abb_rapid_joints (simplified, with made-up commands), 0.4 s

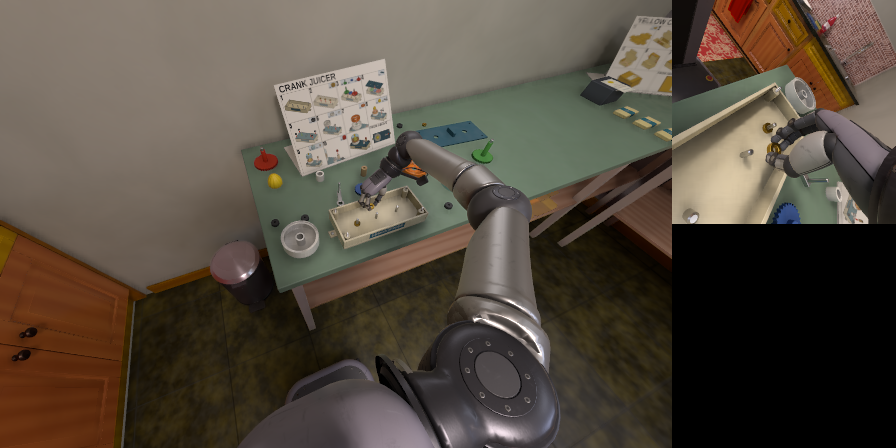R joints 80 56 85 57 -50 -81 -101, 512 -303 66, 0 1 -100, -8 100 1, 11, tips 13 25 104, 21 49 106, 5 50 105, -8 36 48. Torso joints 831. Base. Head -22 55. Camera 118 -30 633, 53 -21 -82, -37 -93 0
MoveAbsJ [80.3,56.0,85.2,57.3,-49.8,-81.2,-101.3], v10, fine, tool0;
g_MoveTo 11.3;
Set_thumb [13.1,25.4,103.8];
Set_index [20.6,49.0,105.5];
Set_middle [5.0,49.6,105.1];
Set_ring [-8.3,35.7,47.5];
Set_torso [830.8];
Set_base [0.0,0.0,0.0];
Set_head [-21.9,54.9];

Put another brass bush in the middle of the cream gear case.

MoveAbsJ [80.4,55.3,83.9,54.6,-51.0,-87.6,-110.9], v60, fine, tool0;
g_MoveTo 0.0;
Set_thumb [13.1,38.4,99.8];
Set_index [18.6,41.0,102.5];
Set_middle [4.5,43.1,102.4];
Set_ring [-8.3,36.7,46.5];
Set_head [-21.8,54.8];
